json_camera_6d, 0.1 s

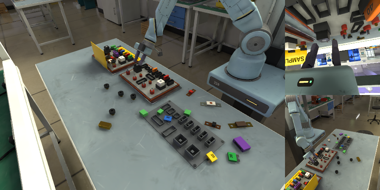R -13 -171 901, -41 87 27, 59 48 -65, 39. Base. Camera 533, -6 -76 -65
{"arm": {"position": [-0.013, -0.171, 0.901], "rotation": [0.693, 0.111, 0.712, 0.590, 0.479, -0.650], "gripper": 0.039}, "base": [0.000, 0.000, 0.000]}

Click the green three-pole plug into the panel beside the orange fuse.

{"arm": {"position": [-0.005, -0.174, 0.874], "rotation": [0.762, 0.059, 0.645, 0.535, 0.503, -0.678], "gripper": 0.039}, "base": [0.000, 0.000, 0.000]}
